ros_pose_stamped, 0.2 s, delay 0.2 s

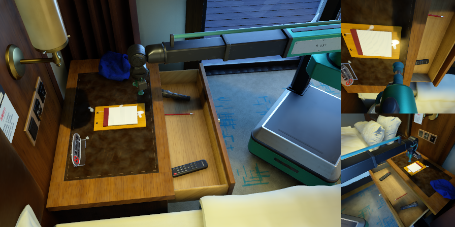R 732 -591 641, 0 1 -100, -88 47 0, 40. Camera 1368 79 1549, -52 -42 -75, -63 78 0
pose: {position: {x: 0.7323, y: -0.5906, z: 0.6406}, orientation: {x: -0.513, y: 0.858, z: 0.003, w: 0.001}}
gripper: {position: 0.0400}

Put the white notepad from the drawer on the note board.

finished: true
